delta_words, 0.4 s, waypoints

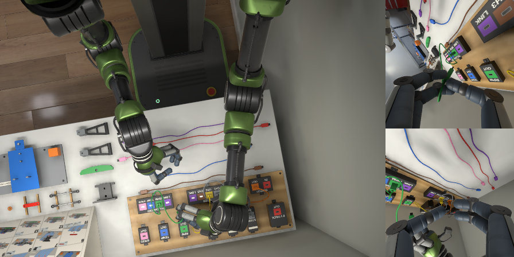R -55 1261 -23, 58 80 -18, 48 -16 86, 13, tips 0 -16 130, 12 15 130, -12 15 130. L -37 1284 -177, -80 60 8, 46 69 -57, 0, tips 0 3 126, 12 -13 134, -12 3 125. Base. Camera 1401, 0 100 8, 100 0 0

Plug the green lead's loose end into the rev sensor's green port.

R right 18 up 4 near 1 tipaway 15 cw 3 tipright 8 open 1t500500500i500500500m500500500 L right 7 down 10 near 47 tipnear 11 cw 10 tipright 12t500480482i500528480m500510492 B500500500
